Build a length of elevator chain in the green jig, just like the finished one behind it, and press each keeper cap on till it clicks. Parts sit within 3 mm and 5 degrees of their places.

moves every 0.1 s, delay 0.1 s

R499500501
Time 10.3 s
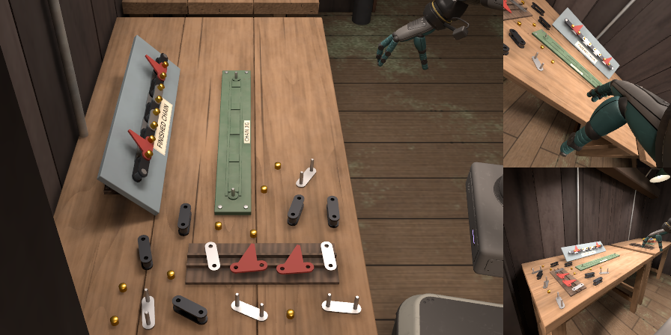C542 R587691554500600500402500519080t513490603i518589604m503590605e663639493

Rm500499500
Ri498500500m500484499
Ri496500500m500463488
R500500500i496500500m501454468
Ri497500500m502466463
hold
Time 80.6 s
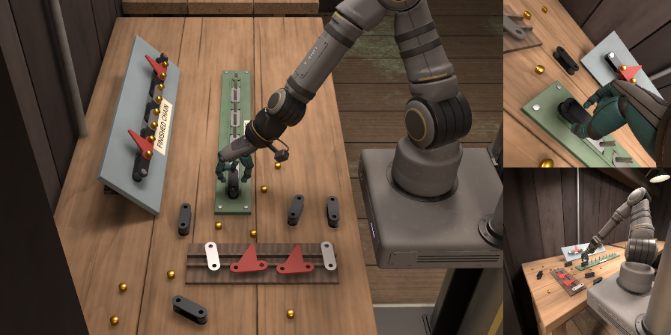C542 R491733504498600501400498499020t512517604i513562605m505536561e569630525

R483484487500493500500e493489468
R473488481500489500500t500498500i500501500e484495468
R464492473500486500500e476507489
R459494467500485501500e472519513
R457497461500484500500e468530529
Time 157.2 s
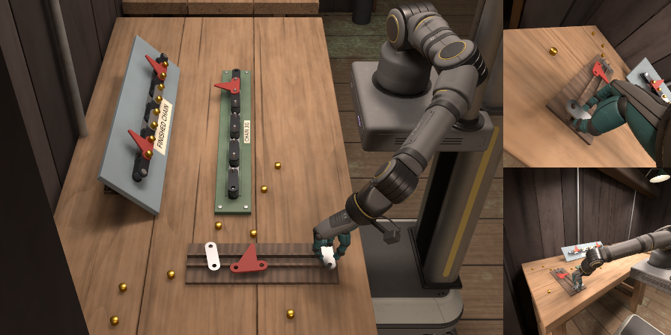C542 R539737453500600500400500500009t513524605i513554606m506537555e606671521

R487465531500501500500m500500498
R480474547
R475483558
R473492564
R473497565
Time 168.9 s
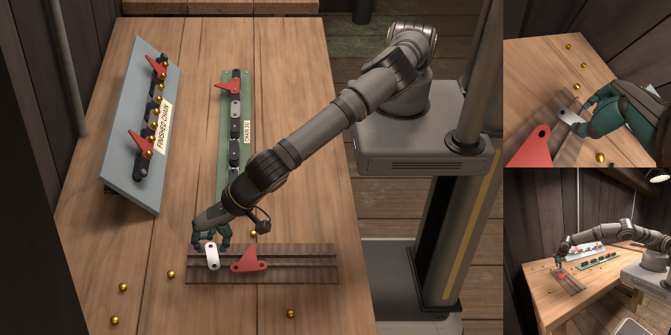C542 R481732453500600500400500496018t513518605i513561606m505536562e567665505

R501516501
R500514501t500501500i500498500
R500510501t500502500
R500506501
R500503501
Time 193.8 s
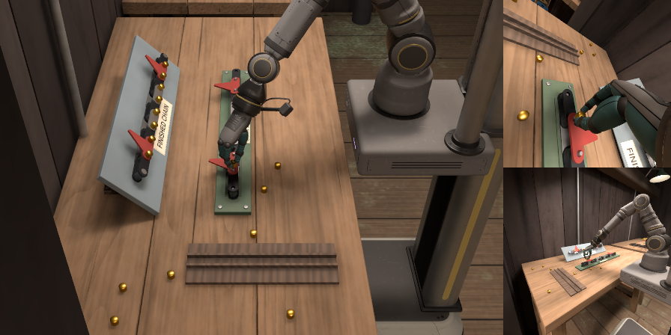C542 R491726511500600500429500429003t513528605i513551606m506537554e558628561

R500505500
R500506500
R500506501
R500505501
hold
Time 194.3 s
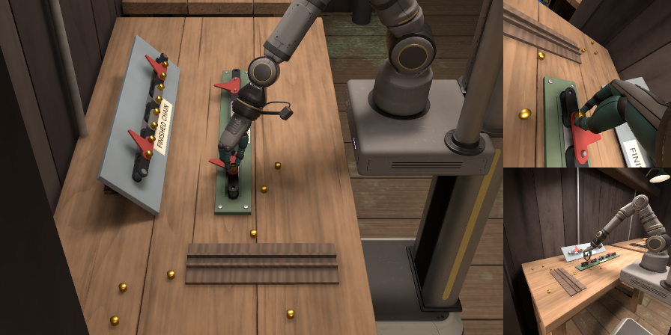C542 R491729510500600501429500429003t513528605i513551606m506537554e556628562

hold
hold
hold
Rt501504499i501496499
Rt500499500i500499500
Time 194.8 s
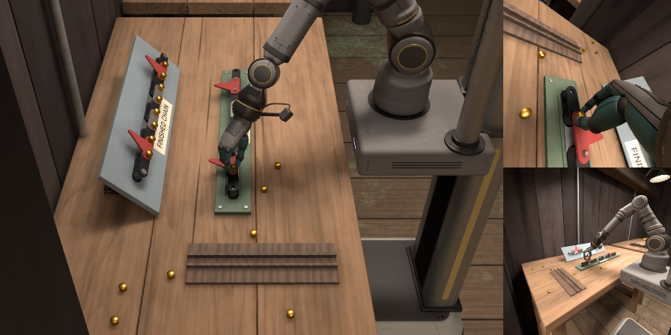C542 R491729511500600501429500429003t513528605i513551606m506537554e556629562

Ri500501500
Rt500498500i500502500
Rt500498500i500502500
Rt500497500i499503500
Rt500496500i499505500m500500502
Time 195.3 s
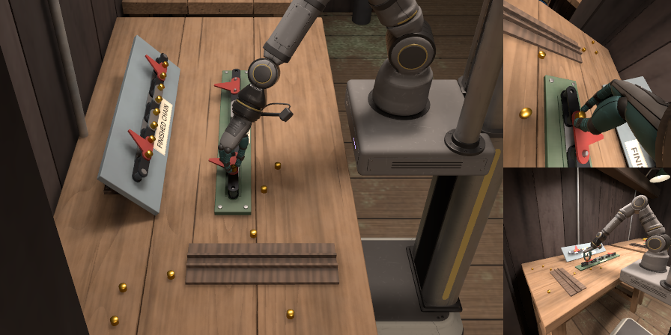C542 R491729511500600501429500429007t513525605i513553606m506537554e556629562

Rm500500504
Ri500502500m500500503
Rm500498504
Rm500499503
hold
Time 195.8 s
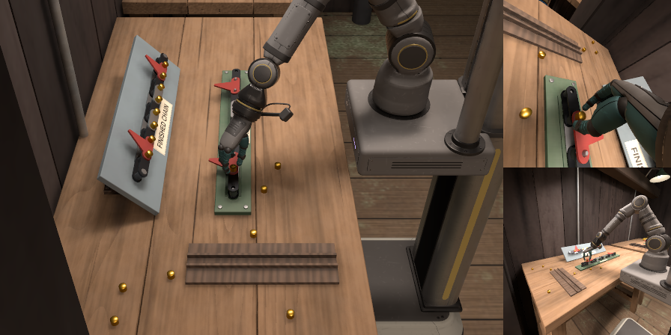C542 R491729511500600501429500429012t512522605i512558606m506536558e556629562

Rm500500502
Rm500500502
R500495500
R500487499m499501501
R503482490500501500500i500499499
R507482476500503500500
R513488459500504500500t500498500i500501500
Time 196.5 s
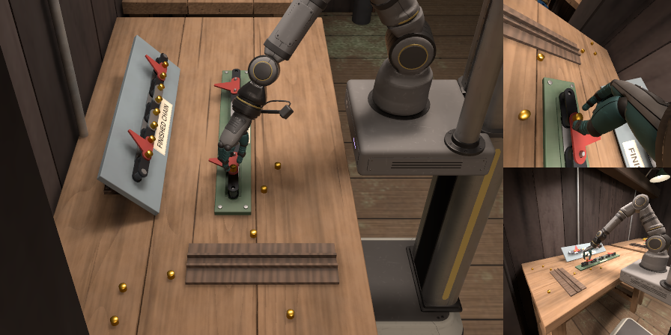C542 R491727510500600501429500429012t512522605i512557606m505536562e558627561

R517493445500505500500i500502500
R520496437499506500500
R522498433499506500500
R523499431499505500500
R523499430500505500500
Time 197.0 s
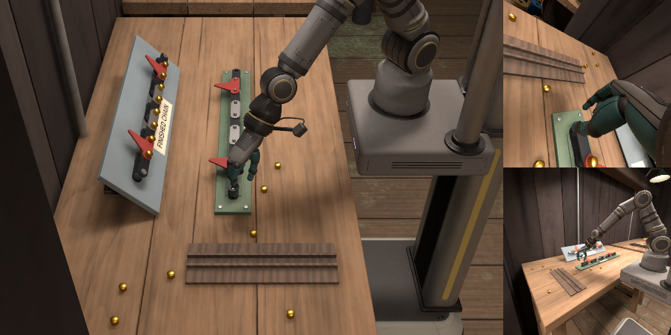C542 R499724487501600500424501435015t512520605i513559605m505536562e567628539

R523499430500505501500
R523498430500505501500
R523499430500505501500e534530449
R523499430499505501500
R523501430499506501500
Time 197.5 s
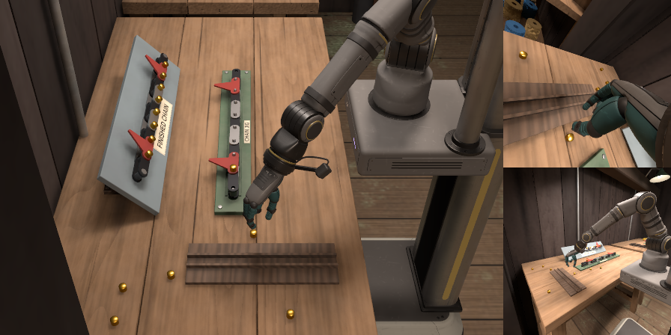C542 R507724458501600501419501441015t512520605i513559605m505536562e579638518

R523503431499506500500
R522510433499506500500
R520520437500505500500
R517526448500504500500
R514526461499503500500
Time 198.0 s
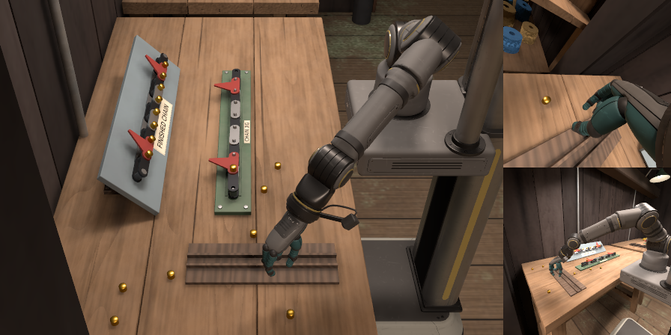C542 R515726433500600501415501447015t512520605i513559605m505536562e584653506

R508518476499503500500
R504510488
hold
hold
R500499501
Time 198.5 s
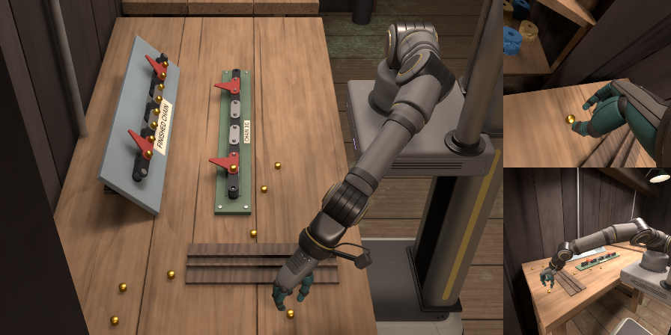C542 R519734422500600501413501450015t512520605i513559605m505536562e583666500

hold
R500500501
R499507501
R499515501499500501500
R499519501
R499518501t501502500
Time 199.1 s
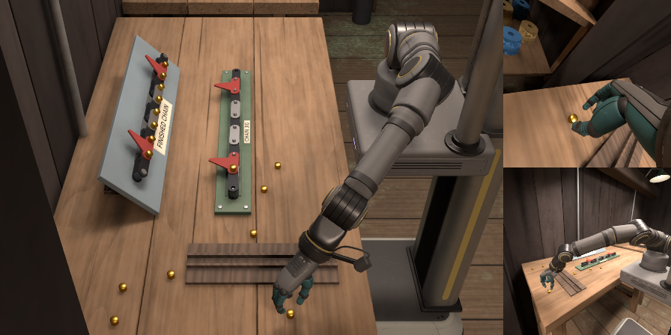C542 R519736422500600500413500450015t512520605i513559605m505536562e583666500

R499513501i500498500
R499507501
R500503501i500499500
hold
R500500501t500503500i500497500
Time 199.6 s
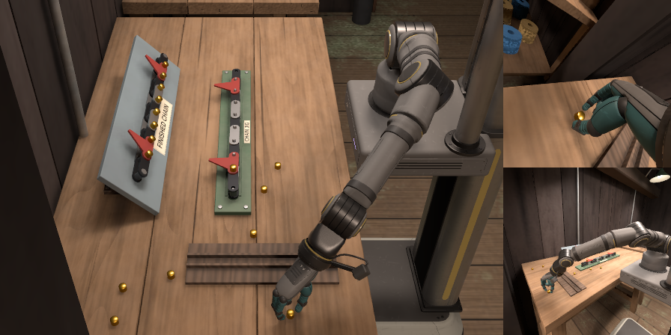C542 R519741422499600500413499450012t513522605i513557605m505536562e583669499

Rt500506500i500495500
Ri500495500
Rt499506500i500495500
Rt499505500i500495500
Rt500502499i500498499
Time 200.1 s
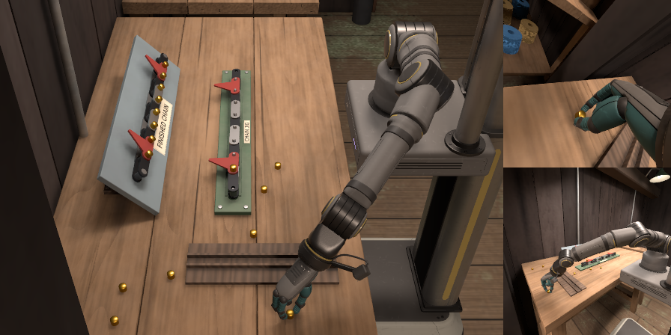C542 R519741422499600500413499450004t513527605i513552606m505536562e583669499

Rt501506498i501494498m500500499
Rt501507497i501493497m500500497
Rt501508498i501493498
Rm500500497
Rm500500497
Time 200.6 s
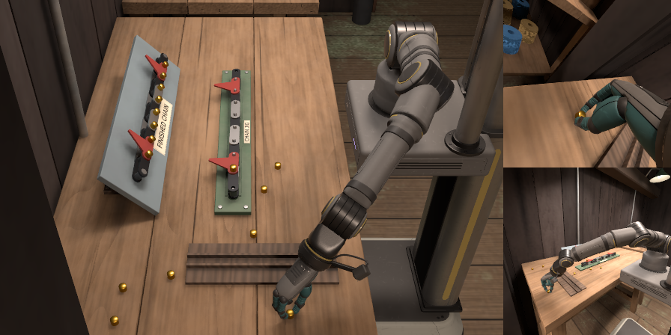C542 R519741422499600500413499450003t513528604i513551605m505536560e583669499

hold
Rm500500497
hold
hold
R499495502m500501498
R498490505
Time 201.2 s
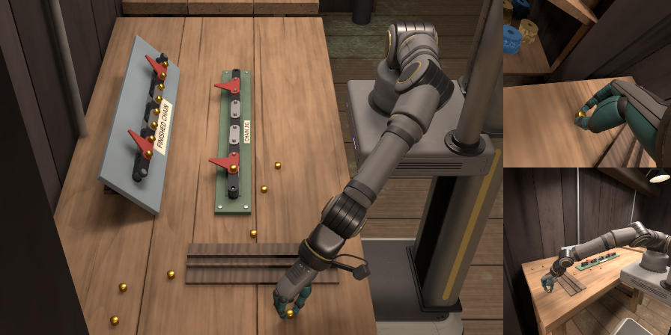C542 R519741422499600500413499450003t513528605i513551605m505537555e583669499

R495483517500503500500
R492480531500505500500
R488478546500508500500
R484478556500508500500
R483477562500509500500
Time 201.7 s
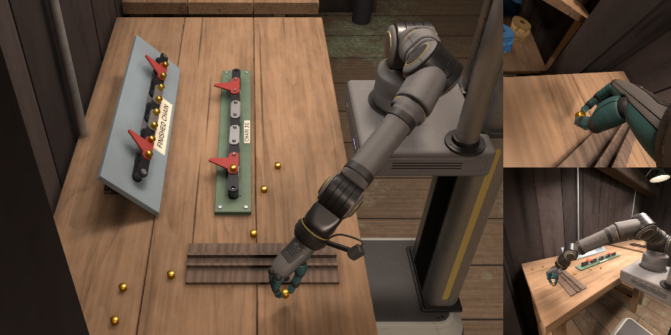C542 R516734432499600499411499455003t513529605i513552605m505537554e586661502

R482477564500509499500e509461521
R483478565501509499500
R482479565501509500500
R482481564501509500500
R482484564501509500500
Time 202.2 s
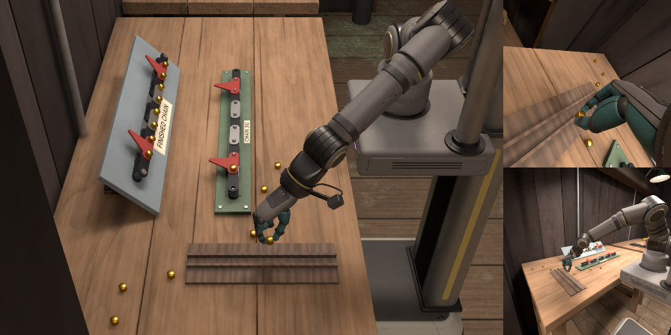C542 R509726457499600499406499466003t513529605i513552605m505537554e589645510

R482488564500509500500
R482491565500509500500
R482495565500509500500
R482498564501509500500
R482502564501509500500
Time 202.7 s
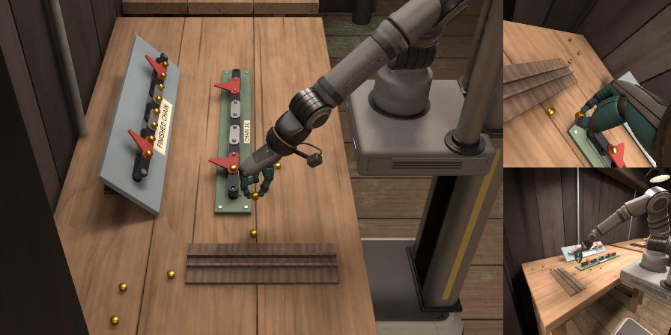C542 R502721483499600499402499478003t513529605i513552605m505537554e588634520

R482505564501509500500
R482507565500509500500
R482509564500509500500
R483509561500509500500
R485508555500509500500
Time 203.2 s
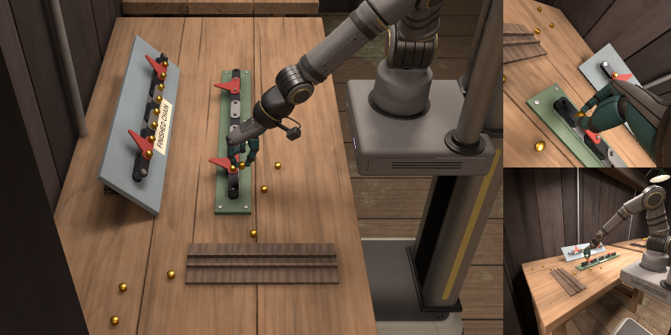C542 R495724511499600500400499492003t513529605i513552605m505537554e580628530

R488506543500507500500
R492504531500506500500
R495503518
hold
hold
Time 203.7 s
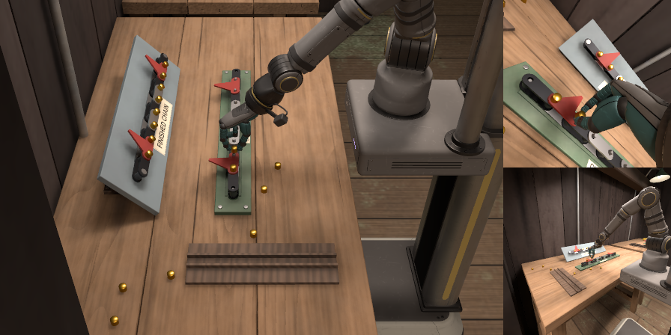C542 R491726523499600499400499499003t513529605i513552605m505537554e576627534

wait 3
R500501501
R500503501
R500504501500500499500t502507498
R499505501
R499505501
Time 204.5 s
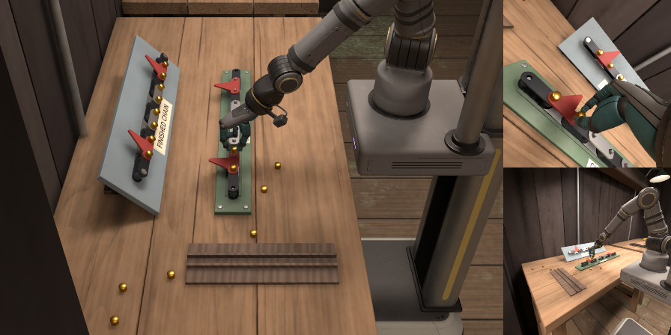C542 R491727523499600500400499500003t513528605i513552605m505537554e575627533

R499507501
hold
hold
hold
hold
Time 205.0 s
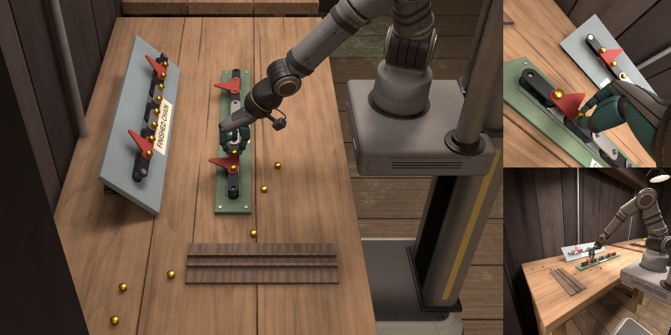C542 R491729523500600500400500500003t514529605i513552605m505537554e574628533

Rt500505499i501495499
Rt500502500i500498500
Rt500499500i500501500
Rt500499500
Rt500498500i500502500
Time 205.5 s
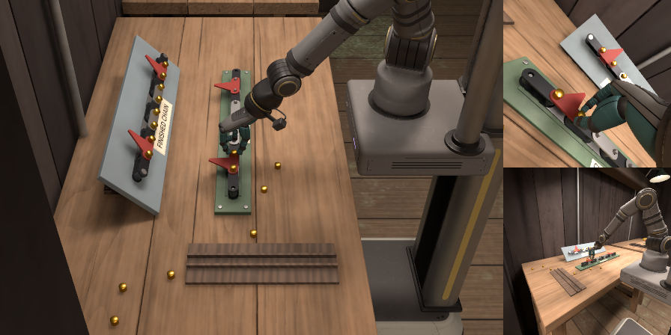C542 R491729523500600500400500500005t514527605i513553606m505537554e574628533

Rt500498500i500502500
Rt500495500i500504500m500500501
Rm500498503
Rt499497500m500498504
Rm500499504
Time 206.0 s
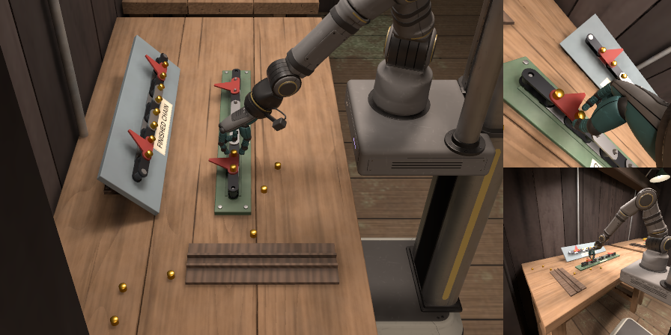C542 R491729523500600500400500500012t514522605i513557606m505536557e574628533

Rm500499503
Rm500500502
R500499500m500500502
R500491499
R501482496
R503478485m500501501
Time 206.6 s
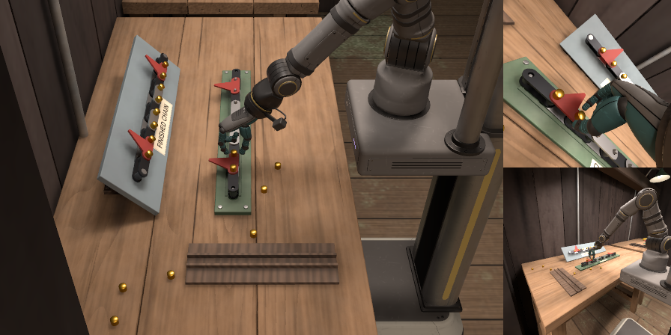C542 R491729523500600500400500500012t513522605i513558606m505535560e574628533

R506481471t500498500i500501500m500501501
R509488455m500501501
R511494444m500501501
R513498439
R513500437
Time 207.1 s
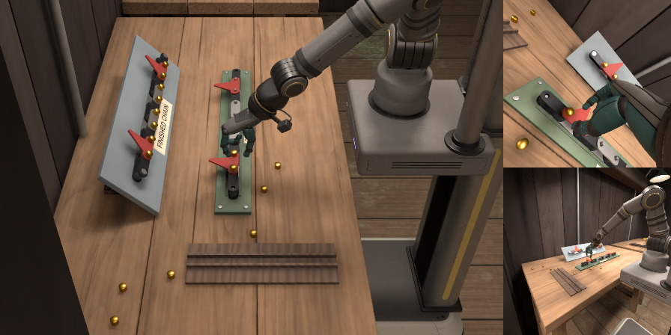C542 R494722511500600500400500500015t513520605i513559606m505536562e582630527

R514504436
R513509436500500500500
R513519439e513536467
R512527445
R510529457
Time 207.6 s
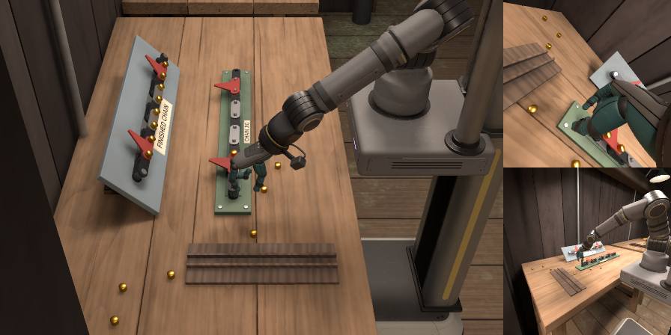C542 R499725485500600500400500500015t513520605i513559606m505537562e590641513

R506524471
R503515484
hold
hold
hold
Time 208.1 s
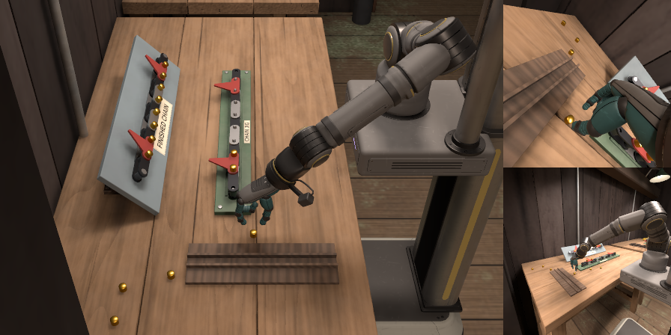C542 R502733472500600500400500500015t513520605i513559606m505537562e591651506

hold
R499508501
R499516501
R499520501
R499518501t500501499i500498499
R500513501
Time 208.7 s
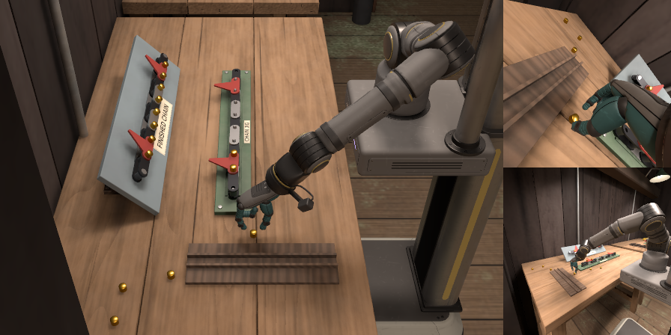C542 R502738472500600500400500500015t513520605i513559606m505537562e590653505

R500508501i500499500
hold
hold
hold
Rt500504500i500495500
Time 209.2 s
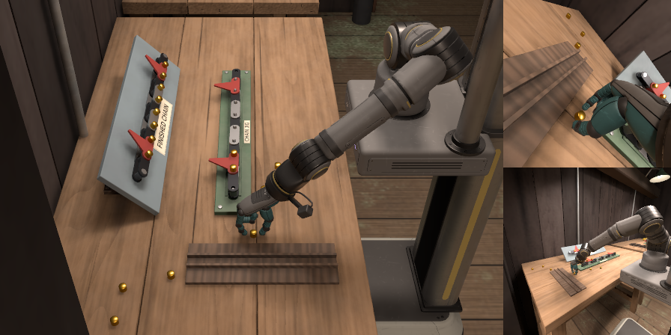C542 R502741472500600500400500500013t513521604i513558606m505537562e590654504

hold
Ri500494500
Rt500503501i500494500
Rt499503501i500494500
Rt500504500
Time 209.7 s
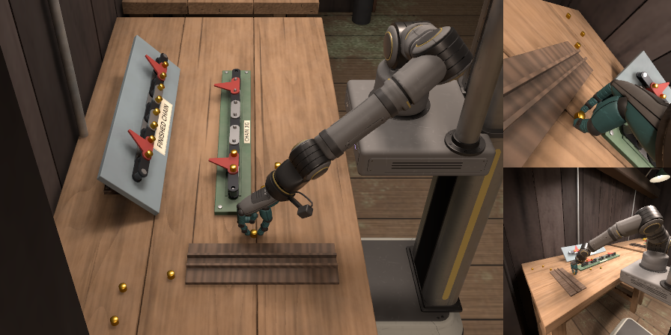C542 R502741472500600500400500500006t513525605i513550606m505537562e590654504

Rt500504498i501495498
Rt501507497i501492497m500500498
Ri501493497m500500497
Rt501509498i501492498
Rt501508498m500500497
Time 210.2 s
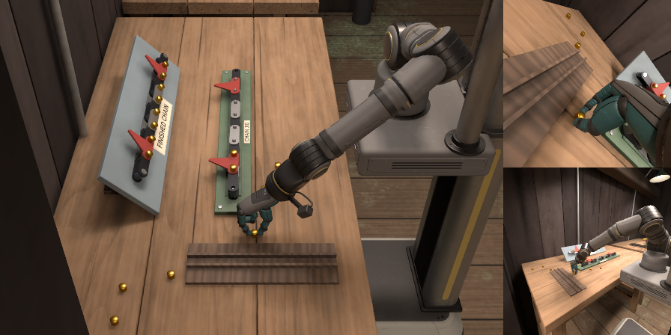C542 R502741472500600500400500500004t513526604i513549605m505537560e590654504

hold
hold
R499485502m500500497
R498470506
R496459518
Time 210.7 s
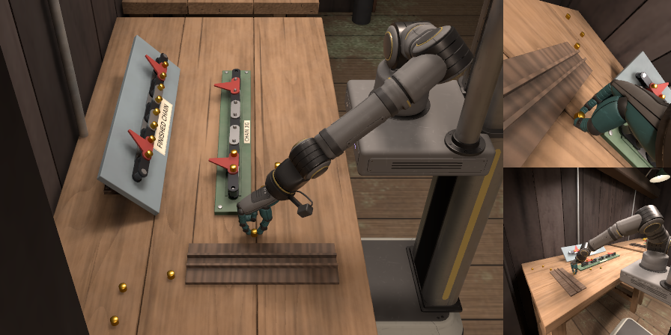C542 R502739472500600500400500500004t513526604i513549606m505537556e590654504

R494458533
R491465548
R489474559
R488484566
R487492569
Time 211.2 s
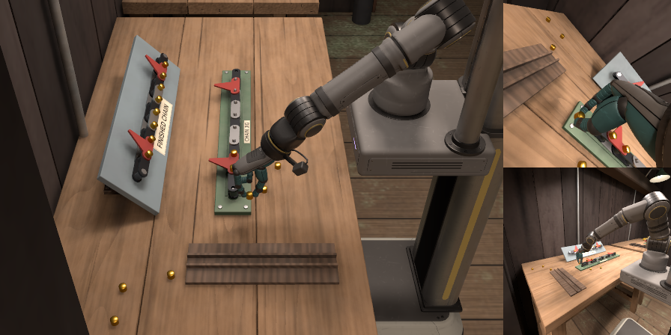C542 R499725488500600500400500500004t513526604i513549606m505537555e590641513

R488497569
R487500569
R488500568
R488501568
R488502565
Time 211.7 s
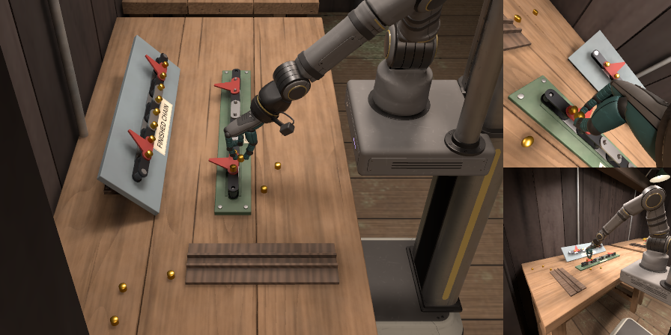C542 R494724515500600500400500500004t513526604i513549606m505537555e582629528

R489504559
R491506546
R493506533
R496505518
R498503509
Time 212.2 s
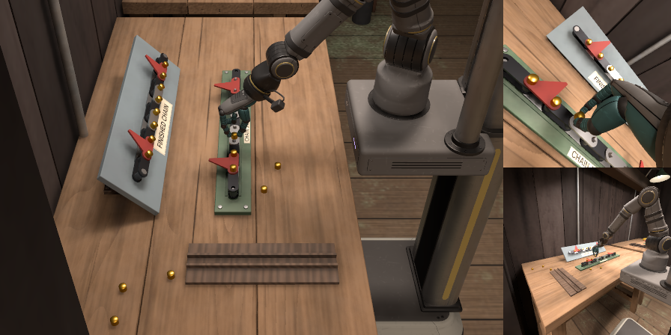C542 R491726535500600500400500500004t513526604i513549606m505537555e573624542

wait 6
R500500500
hold
hold
hold
R499502501
R499504501
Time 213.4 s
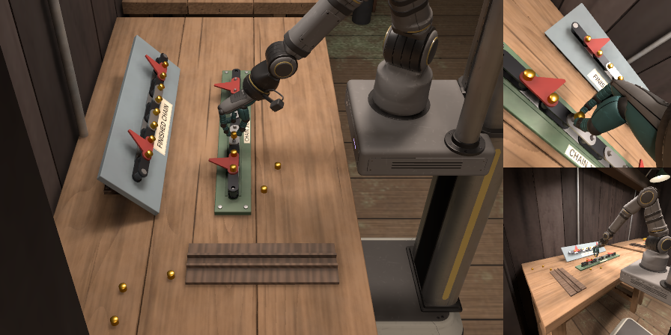C542 R490726536500600500400500500004t513526604i513549606m505537555e572624543

R499505501
R500505501
R500506501
R500507501
hold
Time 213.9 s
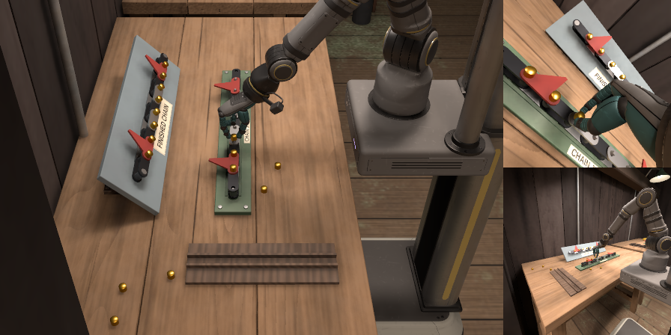C542 R490729536500600500400500500004t513526604i513549606m505537555e571625543

hold
hold
hold
Rt500504500i500496499
Rt499500500i500499500
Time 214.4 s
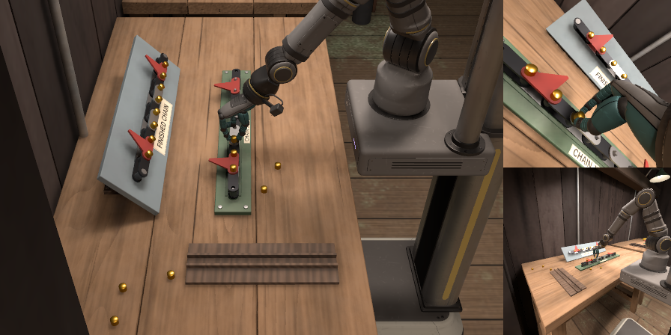C542 R490730536500600500400500500005t513526604i513549606m505537555e570625543

Rt500499500i500501500
Rt500499500i500502500
Rt501498500i500502500
Rt500497500i499503500
Rt500495499i499507499m500500502
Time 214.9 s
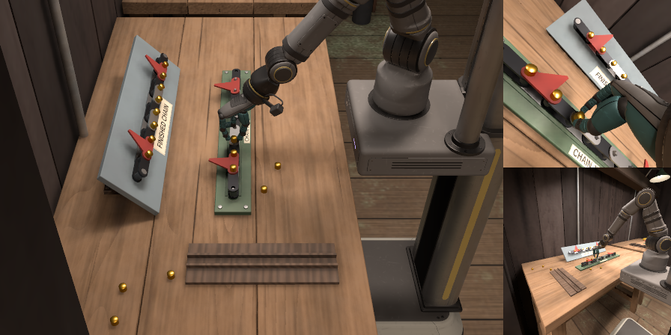C542 R490730536500600500400500500009t513523605i513552606m505537555e570625543

Rt500497499m500501503
Rt499500500m500500504
Rt500501500i500501500m500501503
R500496501m500500502
R500489501t500501500m500500502
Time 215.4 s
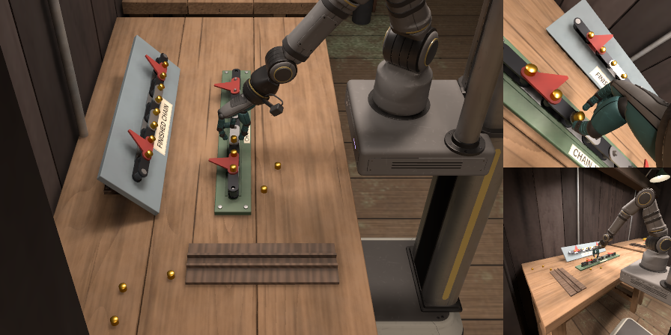C542 R490729537500600500400500500014t513521604i512557605m505538559e570625543

R500483501
R499478500
R499481500m500500501
hold
R500495501m500500501
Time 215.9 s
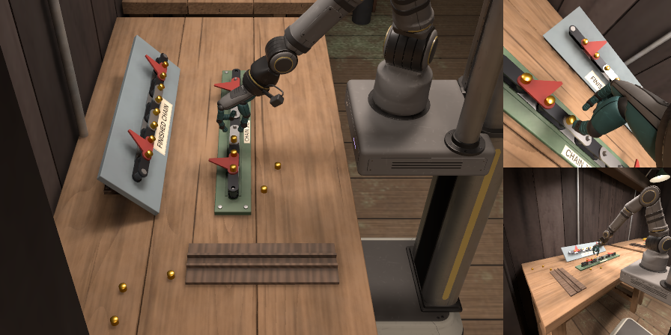C542 R490723536500600500400500500013t513522604i512557605m505537561e574624544

R500498501500501499500
hold
hold
R499500501500500500500
hold
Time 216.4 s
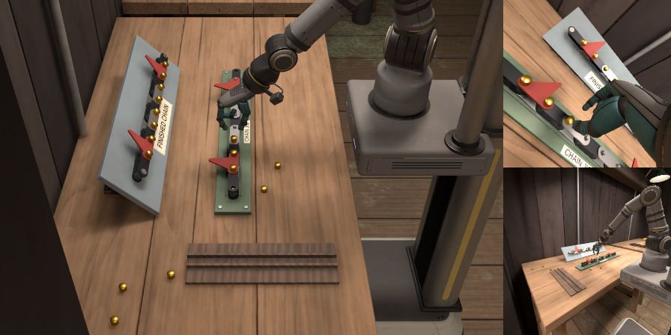C542 R490722536501600500400501500013t513522604i512557605m505537562e575623544

hold
R500500501
hold
B500506500
B500518500
B500532500
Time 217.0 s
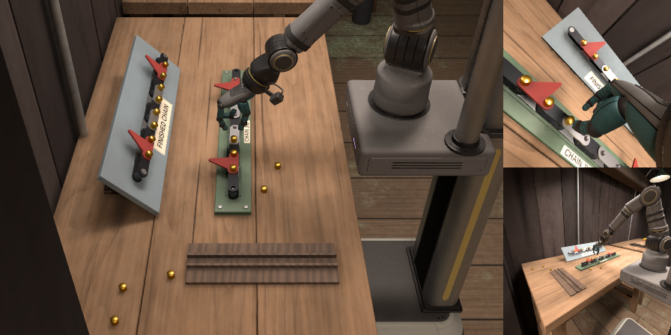C542 R490722535500600500400500500013t513522604i512557605m505537562e575623541

B500545499
B501555499
B501562499
B501566499
B500568499
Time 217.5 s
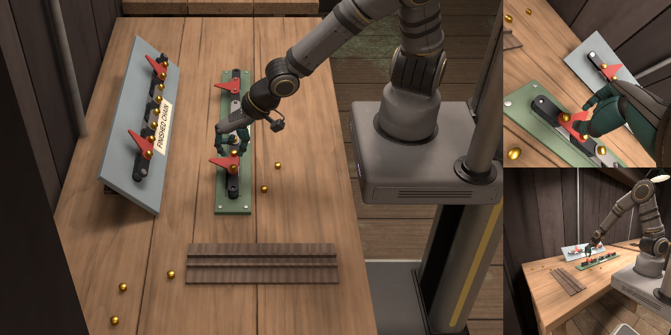C542 R490722510500600500400500500013t513522604i512557605m505537562e575623520

B500567499
B500563500
B501555500
B501546500
B500534499
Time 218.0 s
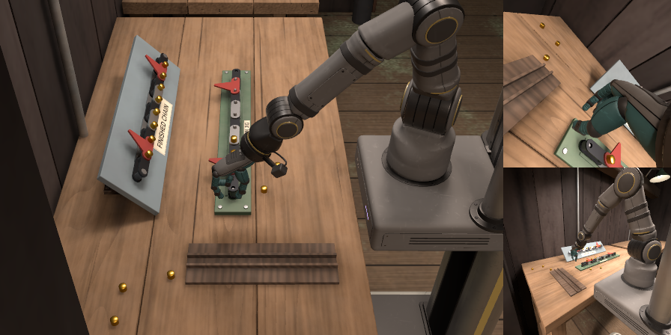C542 R490722478500600500400500501013t513522604i512557605m505537562e574623488

B500521499
hold
hold
hold
hold
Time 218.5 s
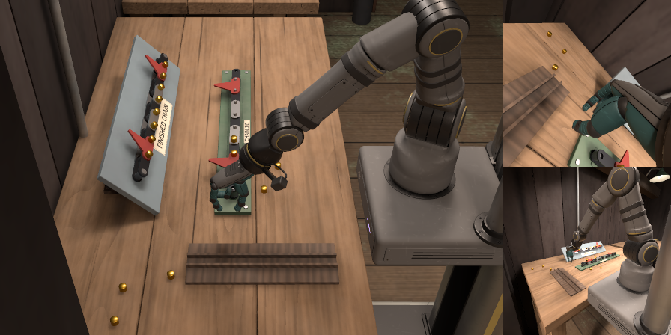C542 R489722472500600500400500501013t513522604i512557605m505537562e574623479

hold
hold
hold
R494497495t500498500i500501500
R486495488
R473494476i500501500
